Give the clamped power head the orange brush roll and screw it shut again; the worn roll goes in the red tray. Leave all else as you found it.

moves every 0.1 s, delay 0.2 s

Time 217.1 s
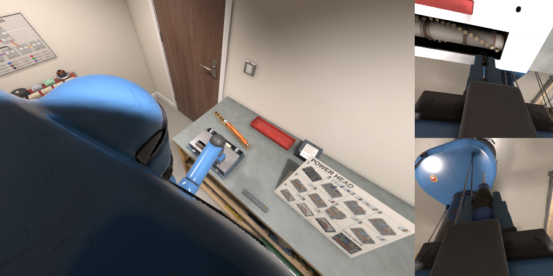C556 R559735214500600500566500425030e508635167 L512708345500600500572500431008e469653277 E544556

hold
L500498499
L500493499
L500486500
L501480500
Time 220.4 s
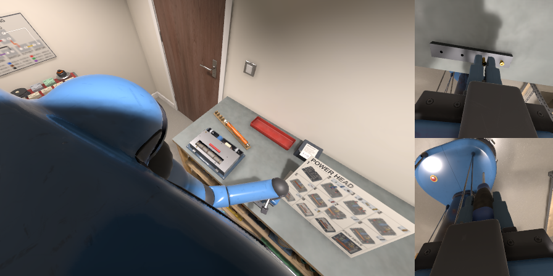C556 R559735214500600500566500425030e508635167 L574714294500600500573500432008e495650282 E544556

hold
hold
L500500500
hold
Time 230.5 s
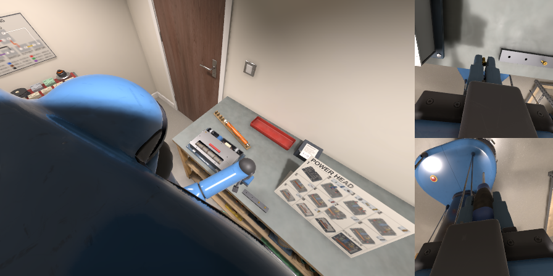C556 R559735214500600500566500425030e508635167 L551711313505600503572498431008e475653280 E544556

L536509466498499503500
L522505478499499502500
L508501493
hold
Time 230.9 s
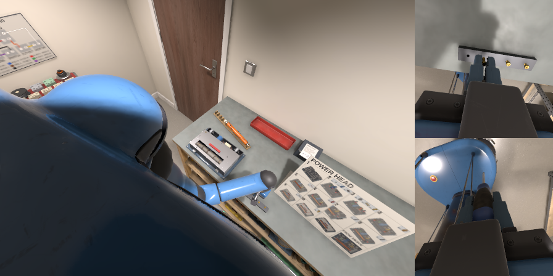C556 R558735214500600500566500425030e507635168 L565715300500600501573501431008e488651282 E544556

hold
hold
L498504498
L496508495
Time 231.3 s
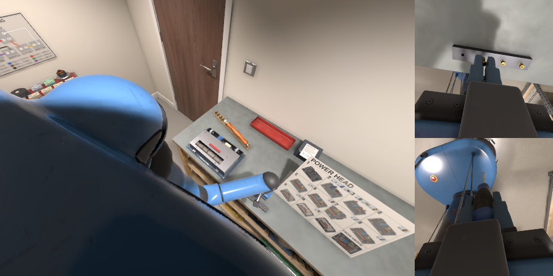C556 R559735214500600500566500425030e508635168 L566714300500600500573500432008e488651282 E544556

L495509494
L496508495
L497508497
L499508499
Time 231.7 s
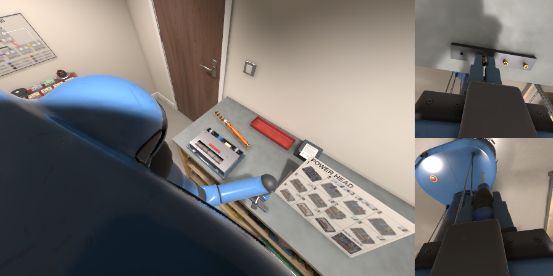C556 R559735214500600500566500425030e508635168 L564718298500600500573500432008e486652282 E544556

hold
L501501501
hold
hold
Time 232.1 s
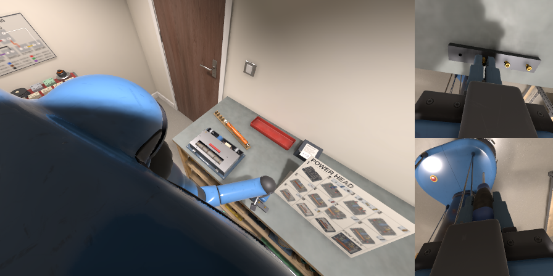C556 R559735214500600500566500425030e508635167 L564720298500600500573500432008e486652282 E544556

hold
hold
L499499500
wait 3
L500501499
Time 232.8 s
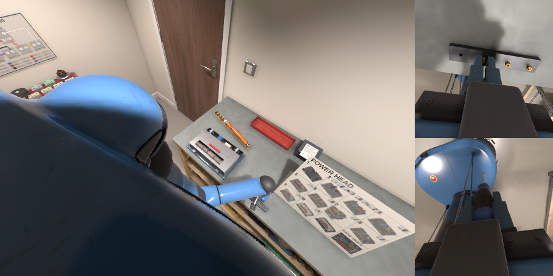C556 R559735214500600500566500425030e508635168 L564720298500600500573500432008e486652282 E544556

L500503499500500500514
hold
hold
hold
hold
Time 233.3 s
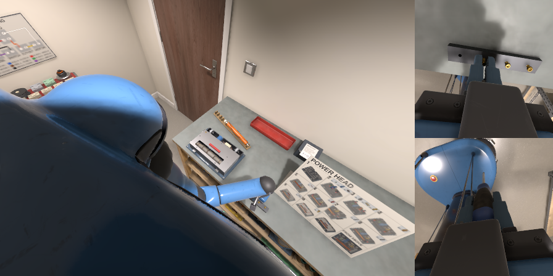C556 R559735214500600500566500425030e508635168 L564721298500600500573500432008e486652282 E544556

hold
L500497500
L500485500
L500471501
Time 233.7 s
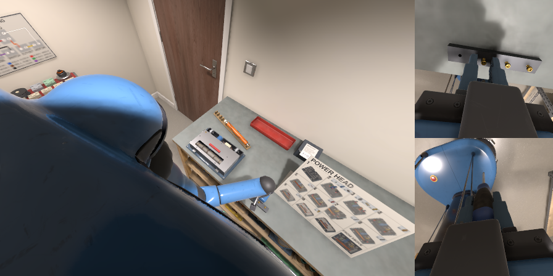C556 R559735214500600500566500425030e508635168 L564721298500600500573500432022e486652282 E544556

L500460502
L499456506
L495464516
L490477527
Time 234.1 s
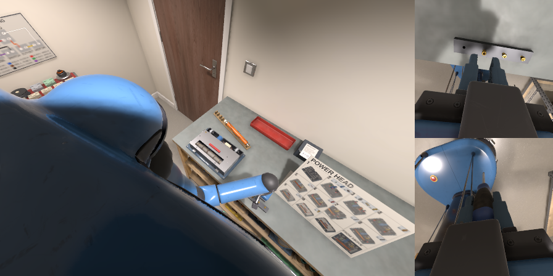C556 R559735214500600500566500425030e508635168 L564707299500600500573500432022e486652282 E544556

L485488538
L481496545
L477499547
L474500547
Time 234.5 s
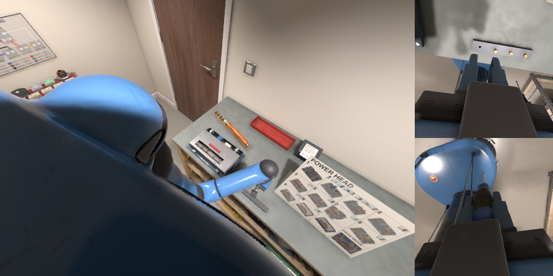C556 R559735214500600500566500425030e508635168 L559698312500600500573500432022e484652285 E544556

L471500545
L469500542
L466500540
L465501540
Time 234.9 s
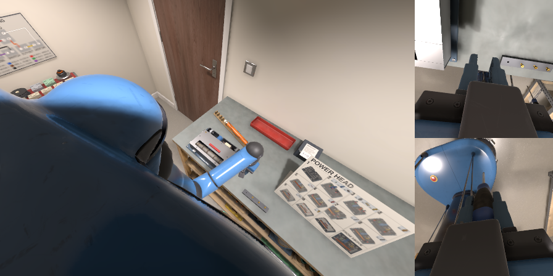C556 R559735214500600500566500425030e508635168 L547698332500600500573500432022e482652287 E544556

L468502540
L471502542
L474502544
L477503547
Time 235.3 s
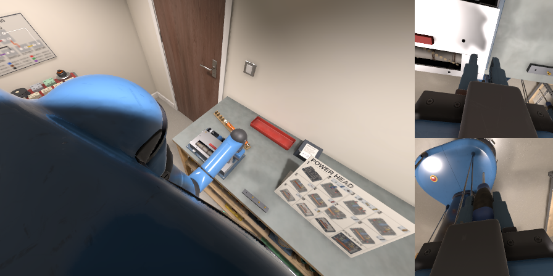C556 R559735214500600500566500425030e508635168 L533698350500600500573499432022e481652291 E544556

L478503548
L476501548
L473500546
L471499544
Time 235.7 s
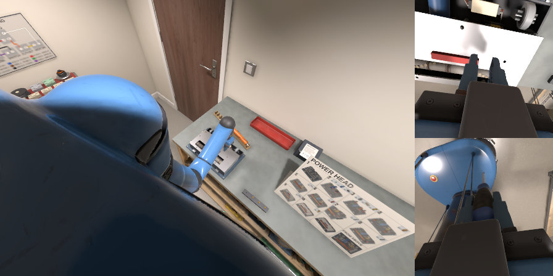C556 R559735214500600500566500425030e507635168 L522700370500600499573500432022e483649303 E544556

L468498542
L465498540
L463497537
L464496533
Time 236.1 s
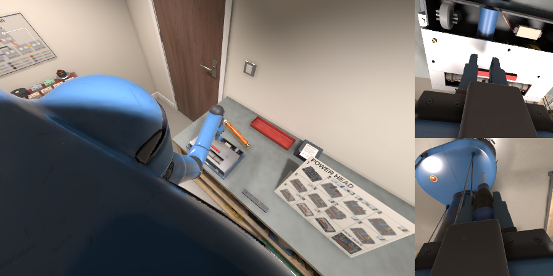C556 R559735214500600500566500425030e508635168 L508699389500600500573500432022e482644316 E544556

L477497520
L492499506
hold
L501499499
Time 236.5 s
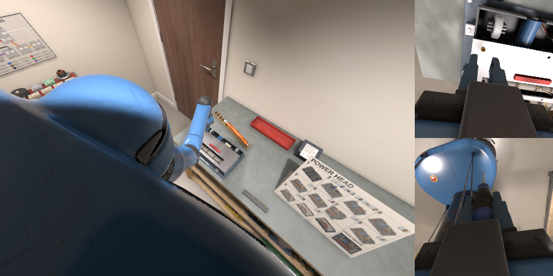C556 R559735213500600500566500425030e508635167 L496698400500600500573499431022e480641322 E544556

hold
hold
L503512502
L505524504
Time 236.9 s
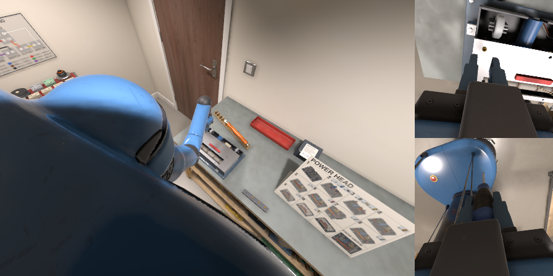C556 R559735214500600500566500425030e507635168 L496698401500600500573500432022e479641323 E544556

L504523503
L502516501
L500508499
L500502499
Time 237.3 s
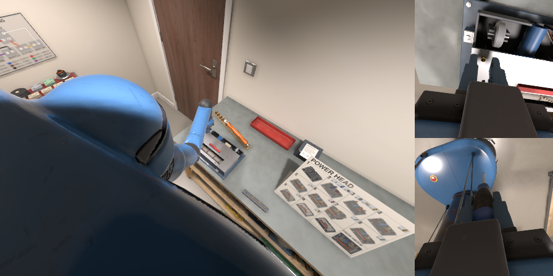C556 R559735214500600500566500425030e508635167 L498707402500600500573500432022e480640324 E544556

hold
L500500500500501500478
hold
L500500500500500500500
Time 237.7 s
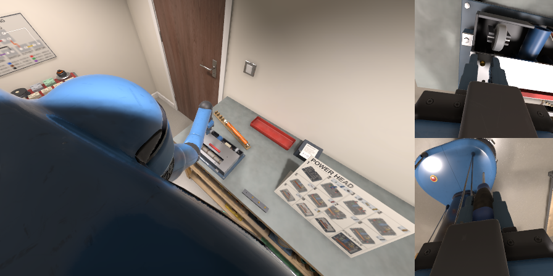C556 R559735214500600500566500425030e508635168 L498708402500600500573500431022e480640324 E544556

hold
hold
hold
hold
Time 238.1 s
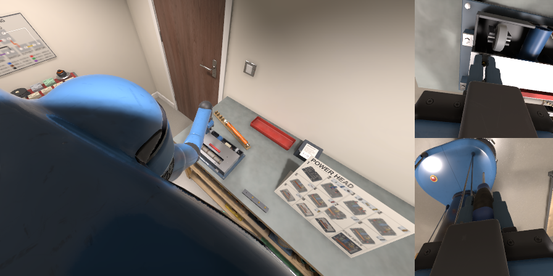C556 R559735213500600500566500425030e508635167 L498708402500600500572500431008e480640324 E544556

L500498499
hold
hold
hold
hold
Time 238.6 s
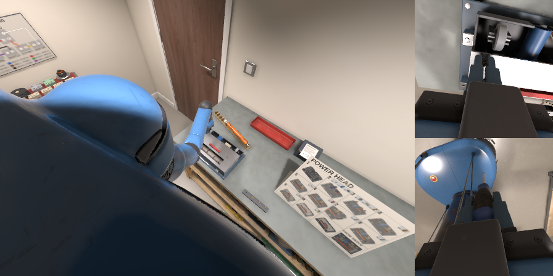C556 R559735214500600500566500425030e508635167 L498708402500600500572500431008e480640324 E544556

L501498499
L501492499
L500486500
L500479500
L500477499
L500485499
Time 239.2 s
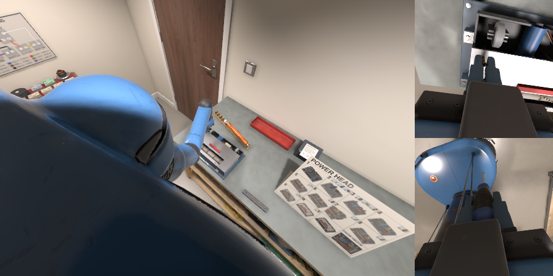C556 R559735214500600500566500425030e508635167 L498702402500600500572500431008e480640324 E544556

L500495500
hold
hold
L517502485
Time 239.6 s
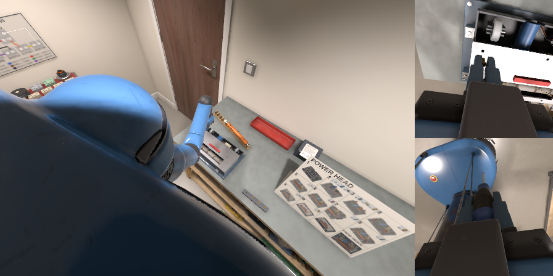C556 R559735214500600500566500425030e508635168 L498698401500600500572500431008e480640324 E544556

L533503468
L537502460
L535501458
L532501456
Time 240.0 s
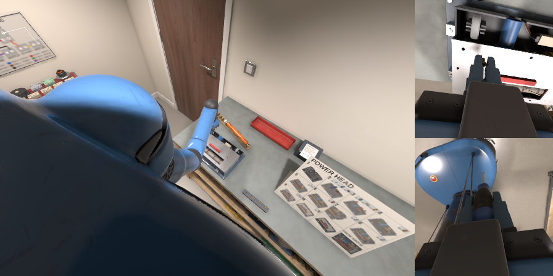C556 R559735213500600500566500425030e508635167 L509699390500600500573501431008e483644315 E544556

L528501455
L525500454
L524499453
L524498453
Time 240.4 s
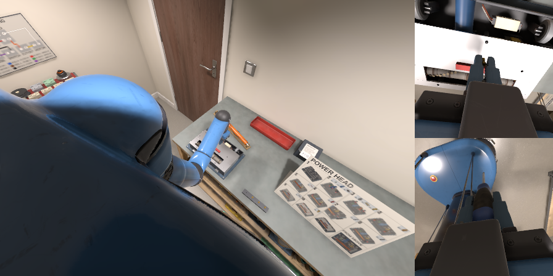C556 R559735214500600500566500425030e508635167 L522699371499600500573501431008e483649301 E544556

L525497454
L528498456
L531499459
L533500459
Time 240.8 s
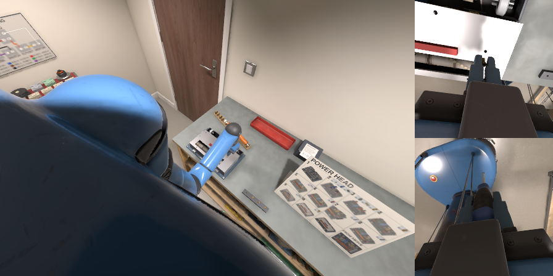C556 R559735214500600500566500425030e508635168 L533698351499600501573501431008e481652291 E544556

L533500458
L531500456
L528500455
L525500453
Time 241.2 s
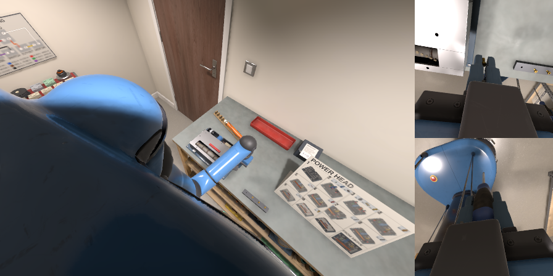C556 R559735214500600500566500425030e508635167 L547698332499600501573501431008e482652287 E544556

L521503454
L517510460
L513520469
L507534482
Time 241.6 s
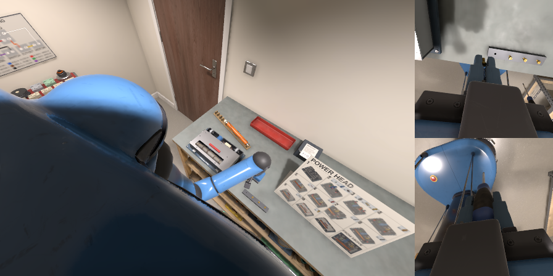C556 R559735214500600500566500425030e508635168 L557700312499600501572501431008e483652284 E544556

L502542493
L500528498
L500509500
hold
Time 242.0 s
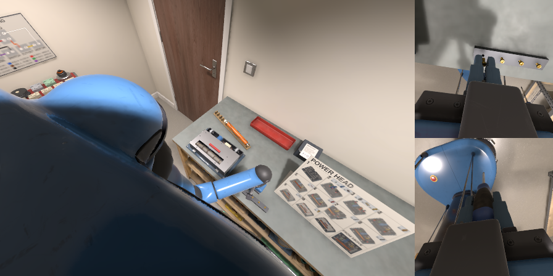C556 R559735214500600500566500425030e508635167 L558714307499600500573500431008e483652282 E544556

L499500500
L499501500
L498504498
L497507496
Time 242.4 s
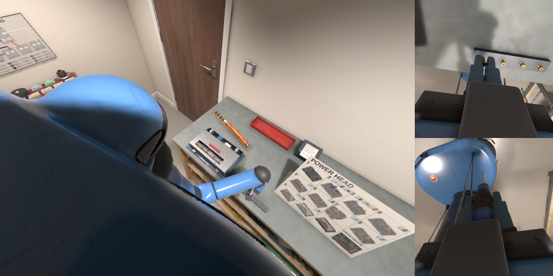C556 R559735214500600500566500425030e508635168 L558715307500600500572500431008e482652283 E544556

L496509496
L495509496
L497508497
L499507499
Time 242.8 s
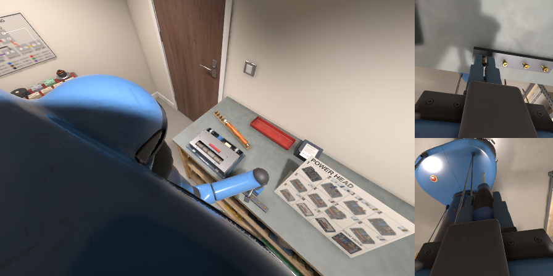C556 R559735214500600500566500425030e508635168 L557718305500600500573500431008e481652282 E544556

L500504500
hold
hold
L500500500
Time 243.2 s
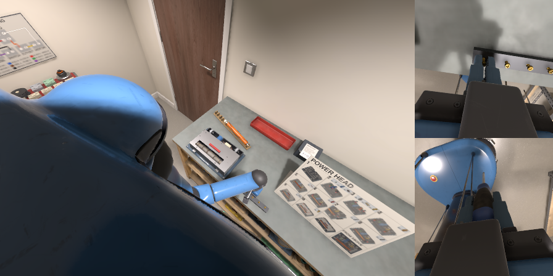C556 R559735214500600500566500425030e508635168 L556720305500600500572500431008e480652282 E544556

hold
L500502500
L500503500500500500514
hold
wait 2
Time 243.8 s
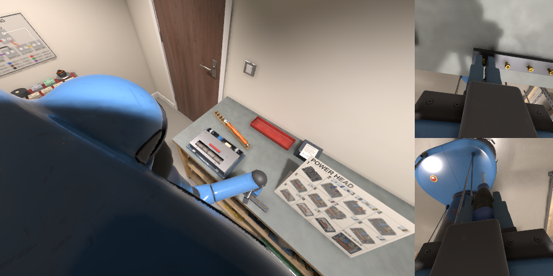C556 R559735214500600500566500425030e508635168 L556721305500600500572500431008e481652282 E544556

hold
hold
L500498500500500500512
L501485500
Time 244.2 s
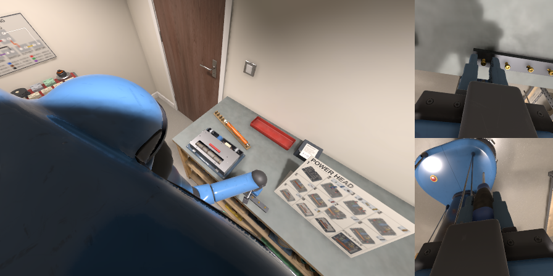C556 R559735214500600500566500425030e508635168 L556721305500600500572500431022e481652282 E544556

L501471501
L500462503500501500500
L498459507500504500500
L495468517500511500500
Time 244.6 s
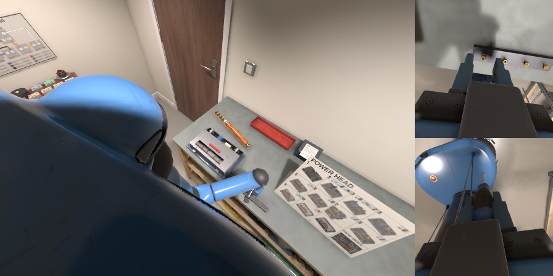C556 R559735214500600500566500425030e508635168 L557713305500600500572500431034e480652282 E544556

L492480529500518500500
L489491540500523501500
L485497546500527501500
L481500547500529500500
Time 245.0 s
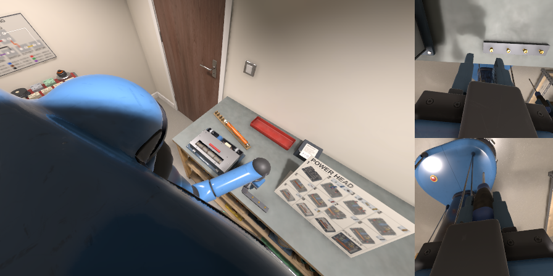C556 R559735214500600500566500425030e508635168 L554700315501600500557500418034e482652284 E544556

L478500547500529500500
L476500546501529500500
L473500544501529500500
L469500542501529501500
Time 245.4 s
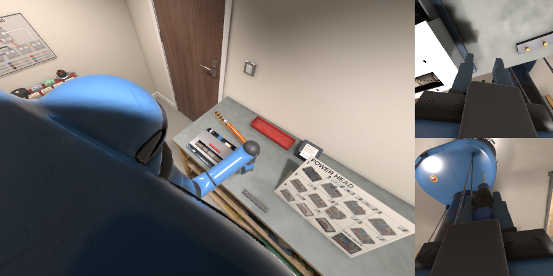C556 R559735214500600500566500425030e508635167 L545700335501600499517499401034e482652288 E544556

L467500541501528501500
L465501539501528500500
L463501536501528500500
L461500534501528501500
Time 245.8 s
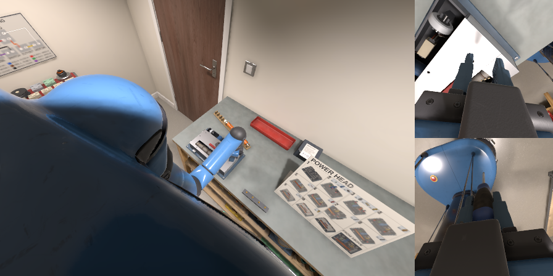C556 R559735214500600500566500425030e508635168 L532700354500600499474499404034e481651293 E544556

L461501531501527501500
L469507522501520500500
L480515513501513500500
L490518506
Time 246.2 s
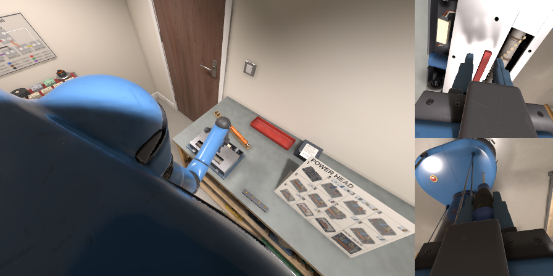C556 R559735214500600500566500425030e508635168 L515701368500600500437500422034e479651297 E544556

L497516502
L500510500500500501500
L500504499500500500466
hold
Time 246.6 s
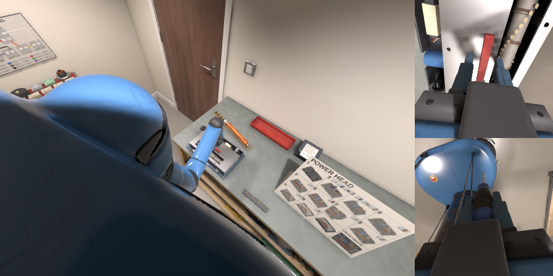C556 R559735214500600500566500425030e508635168 L512708370500600500431500427034e479651298 E544556

L500499500500500500500
L500499500
hold
hold
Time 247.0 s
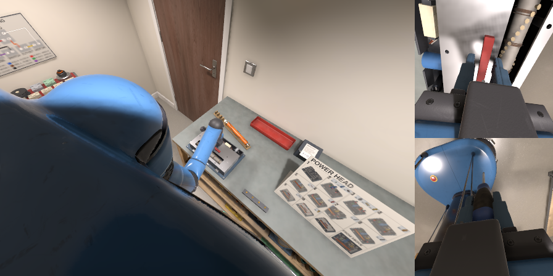C556 R559735214500600500566500425030e508635168 L512708370500600500431500427016e479651297 E544556

hold
hold
L500496500
L500491500
L500484500
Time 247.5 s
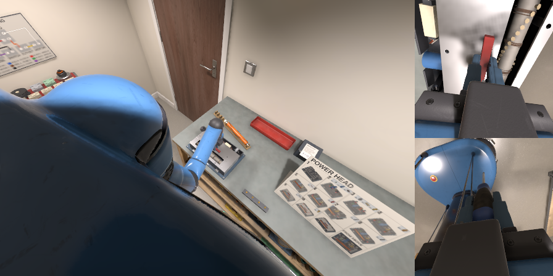C556 R559735214500600500566500425030e508635167 L512708370500600500431500427014e479651297 E544556

L500479500
L500474500
L500474500
L500484500
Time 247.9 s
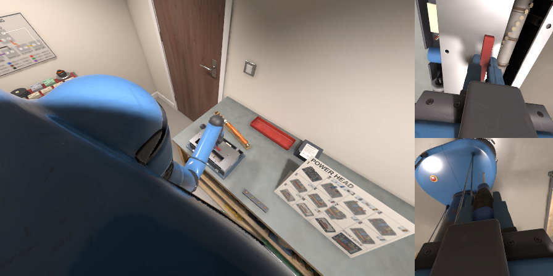C556 R559735214500600500566500425030e508635167 L512699370500600500431500427014e479651298 E544556

hold
hold
hold
hold
L520499499500487500500
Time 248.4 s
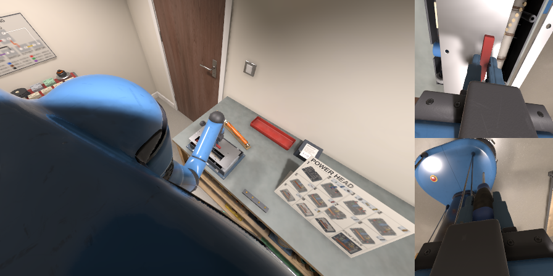C556 R559735213500600500566500425030e508635167 L512696370500600500431500427014e479650298 E544556

L539500498500473500500
L547500496500469500500
L547500494500469500500
L547499491500470500500
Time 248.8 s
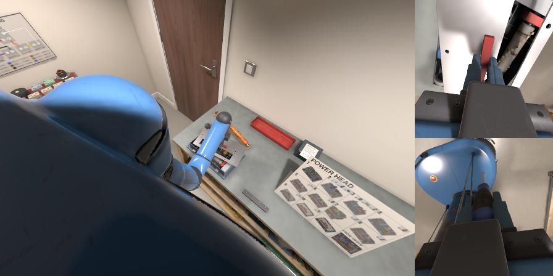C556 R559735214500600500566500425030e508635167 L525696369500600500458500409014e484649302 E544556

L547499488500470499500
L546498485500469499500
L545498482500469499500
L545498480500469499500
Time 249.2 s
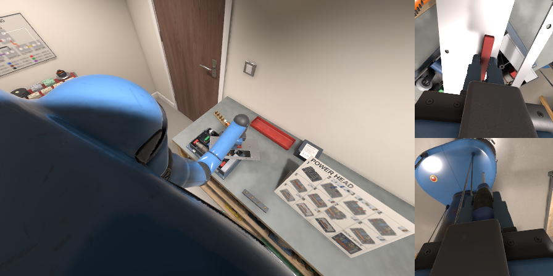C556 R559735213500600500566500425030e508635167 L546697364499600500505500400014e493646305 E544556

L545498477500470500500
L544498475500471500500
L541501475500472499500
L534510479500476499500
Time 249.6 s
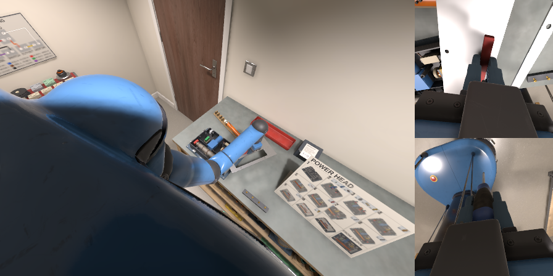C556 R559735213500600500566500425030e508635167 L565697355499600500550501413014e503642305 E544556

L526521484500482499500
L514534490500490499500
L505544495500496500500
L499544498
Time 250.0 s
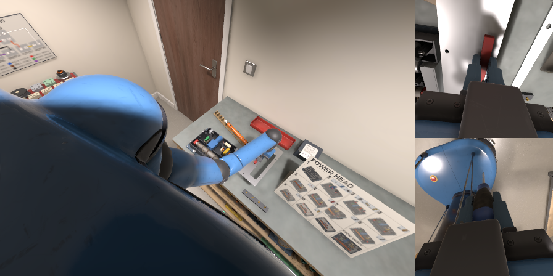C556 R558735214500600500566500425030e507635168 L577706348500600500572500431014e510639305 E544556

L497537499
L497526499
L499515500
L499506500
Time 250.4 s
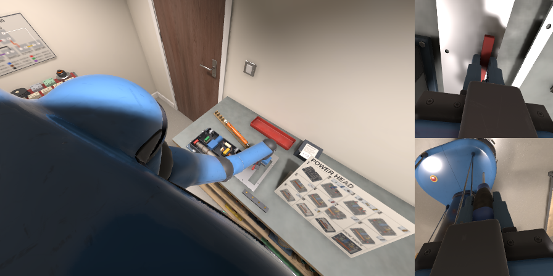C556 R559735213500600500566500425030e507635167 L577723347500600500573500431014e514637306 E544556

hold
L499499500
hold
L500500500500500500525
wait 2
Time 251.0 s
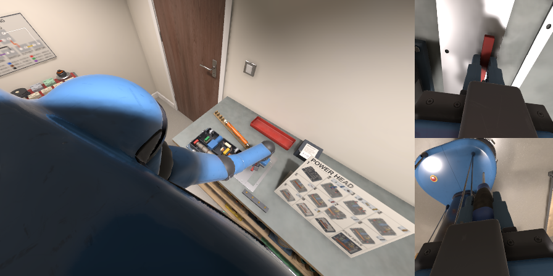C556 R559735214500600500566500425030e508635167 L577725347500600500573500431014e515636307 E544556

hold
hold
hold
L499498500
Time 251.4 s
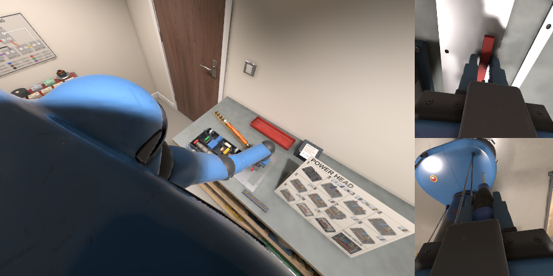C556 R559735214500600500566500425030e508635168 L577725347500600500573500431036e515636307 E544556

L499490500
L500481500
L500475500
L500474500
